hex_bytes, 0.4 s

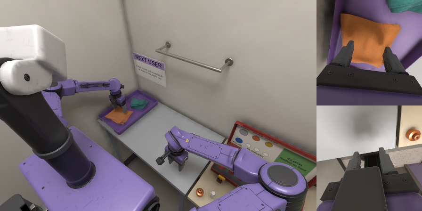R 34 736 381, 0 100 0, 74 0 -67, 47. L -321 774 824, -6 100 3, 89 7 -45, 71. Base. Camera 1638, -5 68 73, 100 7 0

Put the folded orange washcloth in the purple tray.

8008008008008008007F96F57E27E47E089A22564E800800800
